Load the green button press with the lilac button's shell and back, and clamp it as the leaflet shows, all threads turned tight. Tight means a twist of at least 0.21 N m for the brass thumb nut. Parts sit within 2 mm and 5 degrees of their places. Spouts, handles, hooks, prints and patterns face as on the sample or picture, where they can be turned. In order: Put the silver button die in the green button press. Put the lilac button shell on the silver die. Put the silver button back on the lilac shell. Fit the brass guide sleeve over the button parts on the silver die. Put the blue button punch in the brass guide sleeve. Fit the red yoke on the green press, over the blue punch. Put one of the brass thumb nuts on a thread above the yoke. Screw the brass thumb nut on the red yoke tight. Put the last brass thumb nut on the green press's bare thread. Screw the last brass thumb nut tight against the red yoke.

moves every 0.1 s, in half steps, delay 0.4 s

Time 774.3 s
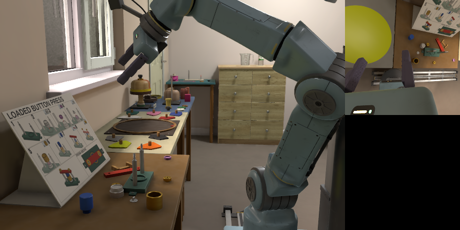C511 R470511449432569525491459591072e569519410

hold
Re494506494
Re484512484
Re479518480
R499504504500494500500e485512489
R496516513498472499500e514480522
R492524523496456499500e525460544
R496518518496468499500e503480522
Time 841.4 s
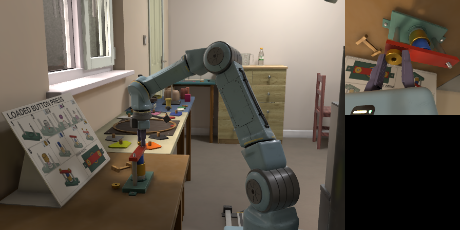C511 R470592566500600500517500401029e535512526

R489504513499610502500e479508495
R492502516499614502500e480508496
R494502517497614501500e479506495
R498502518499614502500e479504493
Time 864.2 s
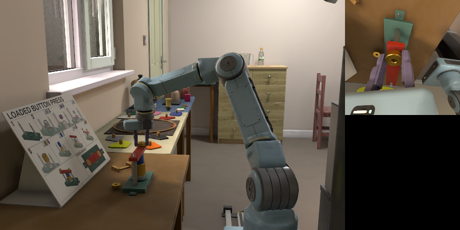C511 R473593570500600500600500508029e547521543

R488500492500602500500e481490481
R485500493500604500500e480492483
R485500495500604500500e477492482
R484500499500606500500e475494481
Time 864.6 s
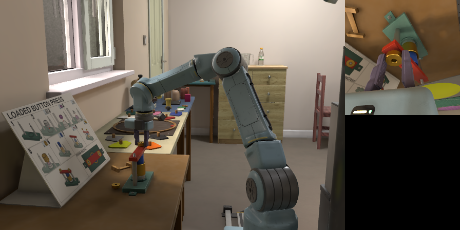C511 R473593568500600500577500436029e544517537

R482500502499608502500e475496481
R482498504499608502500e474498483
R485498508500608500500e475500485
R485498512500610500500e475500487
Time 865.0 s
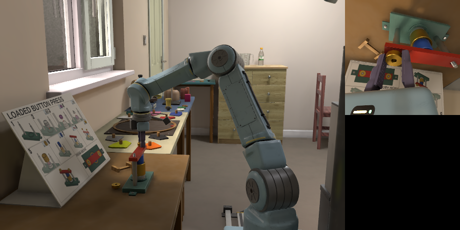C511 R470593566500600500509500400029e539515533

R487498514502610501500e477500486
R490498516502610501500
R503500497498466499500
hold
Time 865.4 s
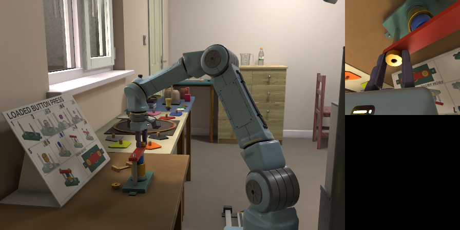C511 R467593567500600499434500425029e534515529

hold
hold
hold
R500500500501514503490
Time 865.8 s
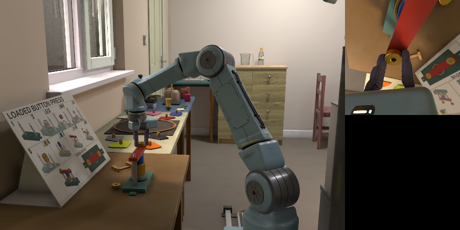C511 R467593568501600499426500433029e533515529

R499500502501526503500
R499500502500532500500
R499500502500532500500
R499500502500520500500
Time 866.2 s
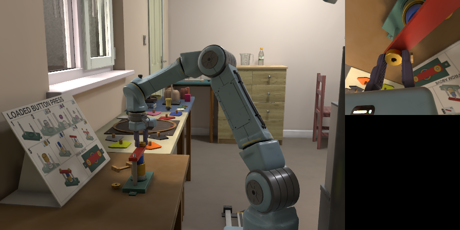C511 R467593568500600500427500432029e533514528

hold
hold
R500500500500510500500
R499498502500520500500
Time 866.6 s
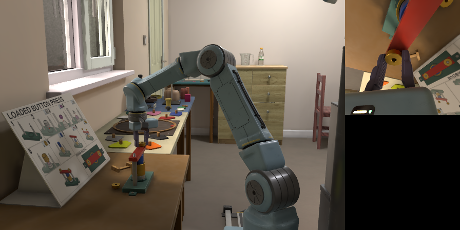C511 R467593568499600500415500447029e532514527

R499498502500524500500
R499498502500522500500
R499498502500514500500
hold
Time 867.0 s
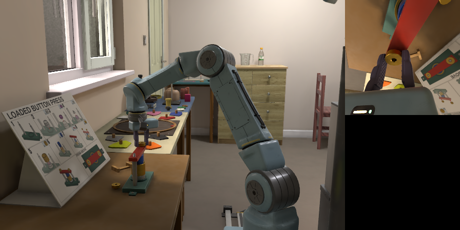C511 R466593568500600500412500453029e532514527

hold
hold
hold
hold
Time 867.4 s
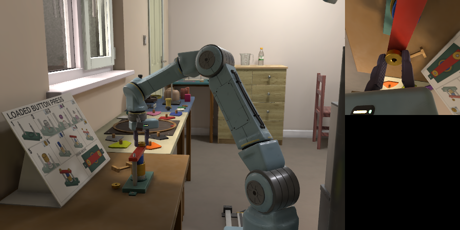C511 R466593569500600500408500461028e531514527

hold
R499496504500518500500
R499496504500530500500
R499496504500524500500
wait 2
R500500500500500500500
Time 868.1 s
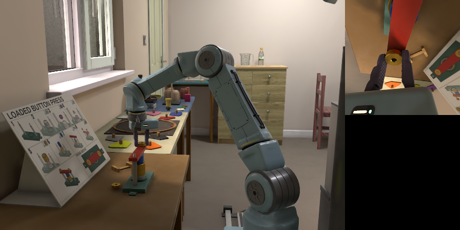C511 R466593569500600500404500471029e531514526

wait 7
R500500500500500500510
R500498500500502500509
hold
R500496500500502500500
R500498500
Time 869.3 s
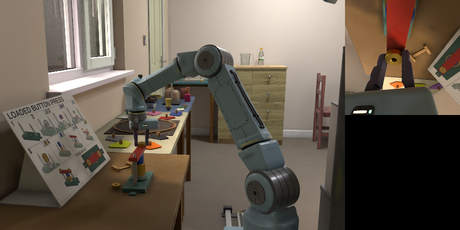C511 R466593569500600500403500474029e530514526

hold
hold
hold
hold
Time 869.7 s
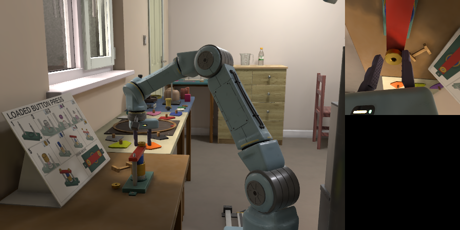C511 R466593569499600500403500476038e530514526

R500502500
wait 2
R501498498
R499484497
R495468496500504500504
R489460490500522500500
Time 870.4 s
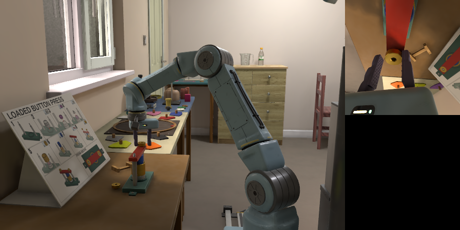C511 R466593569500600500403500476038e530514526

R481462481500544500500
R474480472500566500500
R467500466500582500500
R464514463498592499500
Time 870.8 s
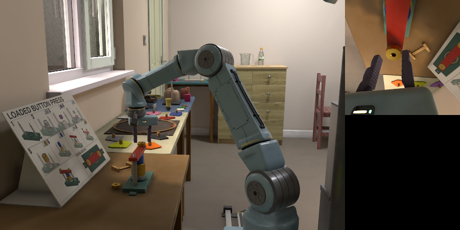C511 R465588568500600500402500482042e530513524

R463518460497592501500
R464524463500590500500e472506482
R466532463500588500500
R469546466500584500500
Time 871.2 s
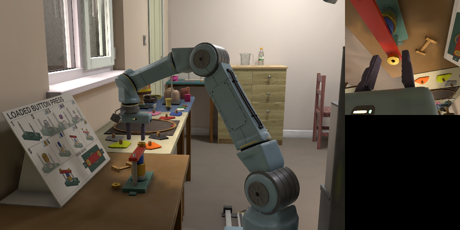C511 R458586561500600500408500540042e524513518

R470568469500576500500
R477584475499560502500
R486588485499536502500
R496578494500514500500
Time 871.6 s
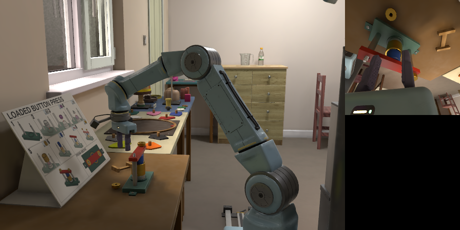C511 R451593553500600500452500588042e517514514

R498560499500504500500
R500540500
R500516500
hold
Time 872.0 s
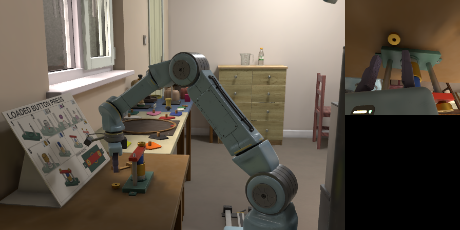C511 R448611549500600500480500598042e509519514

hold
R500514500
R501528498
R499534496
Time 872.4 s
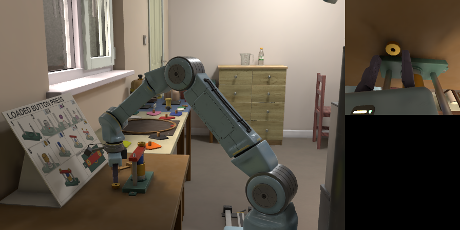C511 R447617549500600500480500598042e508521514

R500526494
R501514496
hold
hold
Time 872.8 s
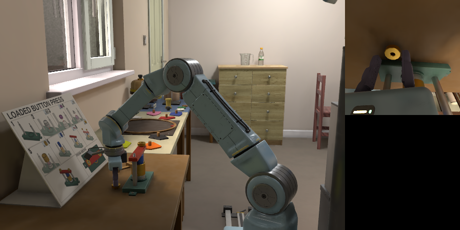C511 R447621548500600500480500598042e506523515

R500500500500500500484
hold
hold
hold
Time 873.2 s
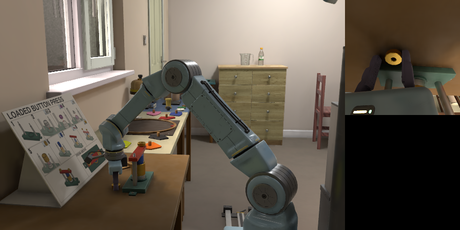C511 R448623548500600500480500598042e505523515

R500500500500500500492
hold
hold
hold
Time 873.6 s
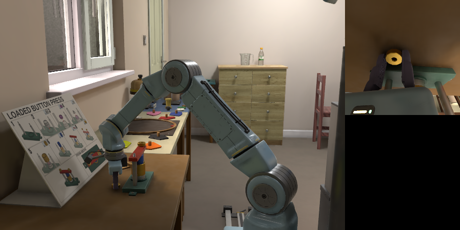C511 R448623548500600500480500598030e505523515

R500492500e506498506
R500482500
R500460500
R501440498500496500500
R503416499500488500500
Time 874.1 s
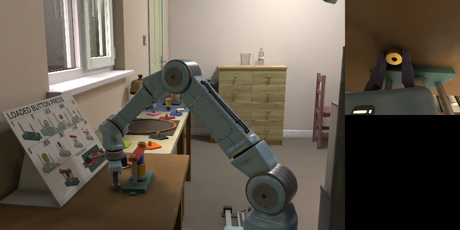C511 R448623548500600500480500598029e506523516

R504402499500472500500
R507408498500444500500
R512424496500416500500
R514444496501402498500
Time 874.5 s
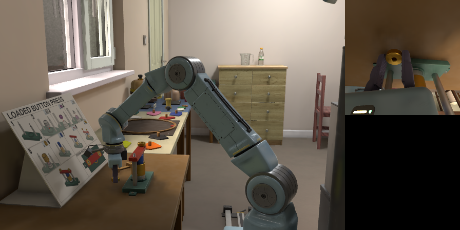C511 R448613548500600500478500598029e511518513

R514462496501398498500e531488515
R511474498500396500500e530492518
R513480498500394500500e527494515
R515484494500396500500e524494510
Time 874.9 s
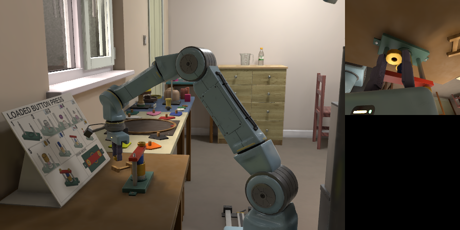C511 R450594547499600500434500576029e519513512

R515486494501396498500e524494510
R514488496501396498500
R512492496500396500500
R514494496500398500500
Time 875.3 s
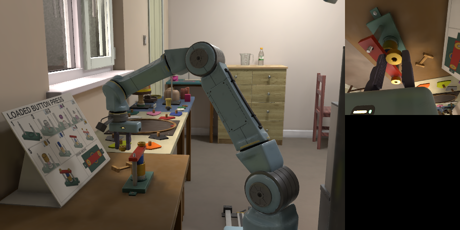C511 R453589547500600500400500507029e525511516

R516492497502396501500
R514494496500394500500e524498517
R514494496500396500500e523500520
R514496496500396500500e522500516
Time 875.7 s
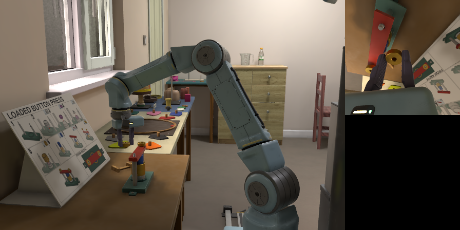C511 R456586546500600499424500435029e529510518

R515496494500396500500e521500513
R514498496500396500500e520502515
R514498496500396500500e521502518
R514496496500396500500e521502518
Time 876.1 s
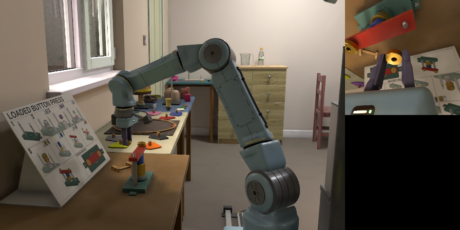C511 R459585545500600500493500400029e534510521

R514496496500396500500e521504518
R514498496500394500500
R514500496500394500500
R514500496500392500500
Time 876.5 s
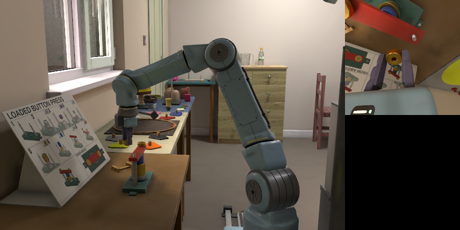C511 R462584544500600500566500425029e538511525

R514500496500390500500e523510527
R514502496500392500500
R514508496500402500500
R509510497500420500500
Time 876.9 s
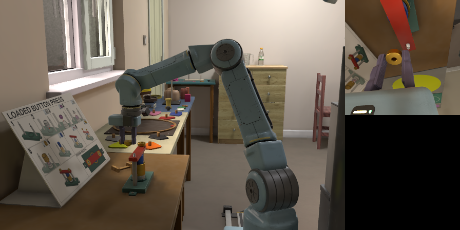C511 R465584543500600500600500495029e543512529

R507508498498452499500
hold
R500500500500498500500
hold
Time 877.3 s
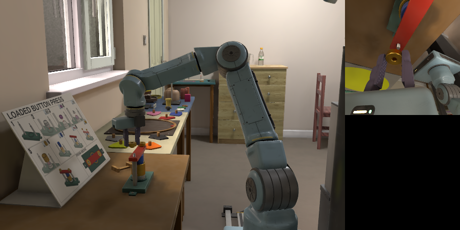C511 R468585542499600500575500566029e547514534

hold
R498504499
R498508499
R500512500
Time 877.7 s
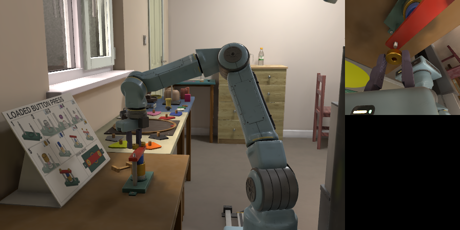C511 R468586542500600500566501575029e547514535

R500512500
R500512500
R500510500
R500510500
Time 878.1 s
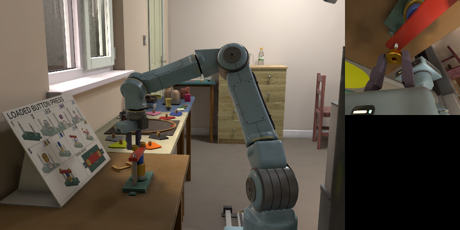C511 R468587542500600500566501575029e547515535

R500512500
R500512500
R501514498
R501512498
